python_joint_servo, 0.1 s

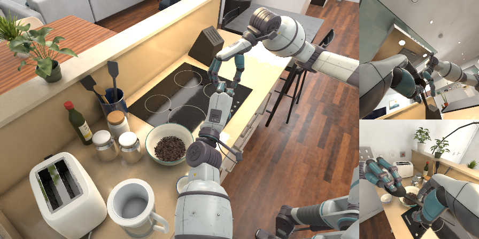R joints 72 46 -39 122 -98 78 -142, 571 -61 333, -20 36 -91, 83 56 4, 44, tips 21 26 154, 30 90 155, 6 91 155. L joints 55 63 -52 129 25 17 55, 522 29 364, 25 -92 -30, -18 26 -95, 2, tips 21 -46 153, 29 -67 155, 5 -68 155. Torso joints 541. Camera 328 578 861, 39 -54 -75, -81 -59 0
right.servo_j([1.257, 0.803, -0.686, 2.128, -1.708, 1.369, -2.486])
right.gripper.move(0.044)
right.move_thumb(0.021, 0.026, 0.154)
right.move_index(0.030, 0.090, 0.155)
right.move_middle(0.006, 0.091, 0.155)
left.servo_j([0.962, 1.097, -0.907, 2.259, 0.442, 0.300, 0.953])
left.gripper.move(0.002)
left.move_thumb(0.021, -0.046, 0.153)
left.move_index(0.029, -0.067, 0.155)
left.move_middle(0.005, -0.068, 0.155)
torso.move(0.541)

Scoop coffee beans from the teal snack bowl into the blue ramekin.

right.servo_j([1.256, 0.804, -0.686, 2.129, -1.708, 1.368, -2.485])
right.move_middle(0.006, 0.090, 0.155)
left.servo_j([0.962, 1.096, -0.907, 2.257, 0.442, 0.302, 0.954])
left.gripper.move(0.000)
left.move_thumb(0.025, -0.078, 0.139)
left.move_index(0.029, -0.042, 0.144)
left.move_middle(0.006, -0.059, 0.150)
